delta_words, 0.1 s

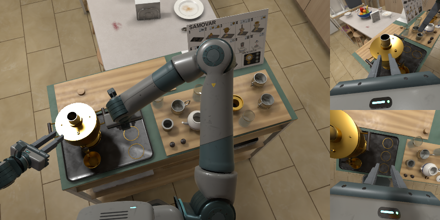R -162 1055 414, -6 98 18, 95 0 31, 43. L -432 1041 359, 35 61 71, 90 0 -44, 26. Base. Camera 1294, 0 91 41, 100 0 0

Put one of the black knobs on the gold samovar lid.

R right 64 down 30 near 7 tipnear 3 ccw 9 tipright 1 L right 49 down 1 away 17 tipaway 7 cw 8 tipright 5 B500500500
